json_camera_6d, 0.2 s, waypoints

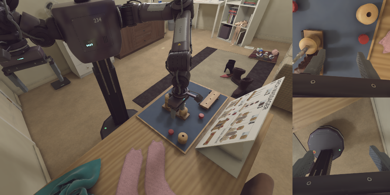R -379 -53 494, 9 73 68, -90 35 -26, 110. L 159 74 688, 9 72 69, -69 54 -48, 62. Base. Camera 662, -9 -73 -68
{"right": {"position": [-0.379, -0.053, 0.494], "rotation": [0.431, 0.589, -0.683, -0.898, 0.353, -0.262], "gripper": 0.110}, "left": {"position": [0.159, 0.074, 0.688], "rotation": [0.720, 0.432, -0.542, -0.688, 0.542, -0.482], "gripper": 0.062}, "base": [0.000, 0.000, 0.000]}

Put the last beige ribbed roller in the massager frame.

{"right": {"position": [-0.379, -0.053, 0.494], "rotation": [0.431, 0.590, -0.683, -0.898, 0.353, -0.261], "gripper": 0.110}, "left": {"position": [0.167, 0.116, 0.667], "rotation": [0.720, 0.428, -0.547, -0.688, 0.541, -0.484], "gripper": 0.062}, "base": [0.000, 0.000, 0.000]}
